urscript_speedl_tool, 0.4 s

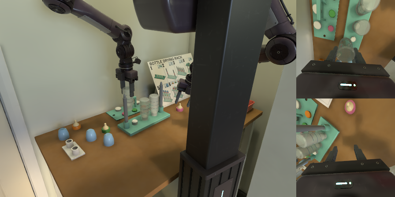R 174 440 909, -27 96 13, 96 28 -9, 53. L -107 374 894, 0 100 0, 74 0 -68, 51. Base. Camera 556, -1 41 91, 100 1 0

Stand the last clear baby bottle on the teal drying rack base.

speedl(in_tool([0.000, 0.000, 0.000, 0.00, 0.00, 0.00]), a=5) # right
rq_move(131) # right
speedl(in_tool([0.000, 0.091, 0.028, 0.00, 0.00, 0.19]), a=5) # left
rq_move(159) # left
set_base([0.000, 0.000, 0.000])
